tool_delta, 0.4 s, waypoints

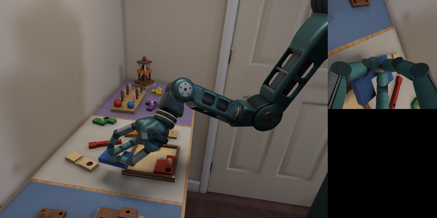R -120 384 483, -84 54 -6, -33 -42 84, 7, tips 0 -14 152, 7 4 150, -12 7 152. Base. Camera 477, 2 45 89, 100 -4 0

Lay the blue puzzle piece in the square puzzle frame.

R443499448512508491493t500509495i495497497m511492494 B501500500
